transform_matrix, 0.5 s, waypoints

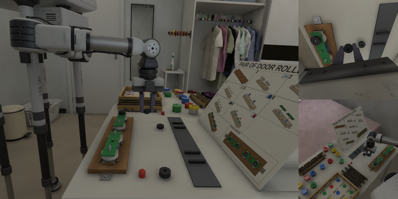R 641 -173 71, 0 1 -100, 90 43 1, 27. Base. Camera 792 -794 274, -22 94 -25, 97 23 4
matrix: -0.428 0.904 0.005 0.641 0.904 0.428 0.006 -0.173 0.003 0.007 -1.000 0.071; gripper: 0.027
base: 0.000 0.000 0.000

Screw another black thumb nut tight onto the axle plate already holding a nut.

matrix: -0.996 0.087 0.002 0.576 0.087 0.996 -0.002 -0.252 -0.002 -0.002 -1.000 0.079; gripper: 0.000
base: -0.001 0.000 0.000
